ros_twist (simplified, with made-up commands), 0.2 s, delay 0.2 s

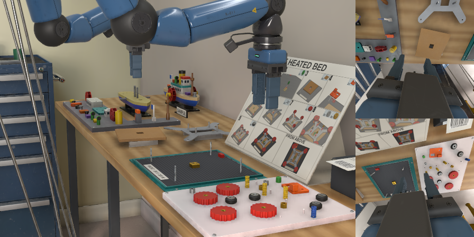R 564 -209 185, 0 1 -100, -1 -100 -1, 48. L 439 384 192, 0 1 -100, -19 -98 -1, 54. Base. Camera -97 -1289 405, 37 91 -20, 93 -38 0

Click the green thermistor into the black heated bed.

right_twist: {linear: {x: 0.017, y: -0.073, z: 0.000}, angular: {x: 0.00, y: 0.00, z: 0.00}}
right_gripper: {position: 0.024}
left_twist: {linear: {x: 0.004, y: 0.000, z: 0.004}, angular: {x: 0.00, y: 0.00, z: -0.01}}
left_gripper: {position: 0.004}
cmd_vel: {linear: {x: 0.000, y: 0.000}, angular: {z: 0.00}}
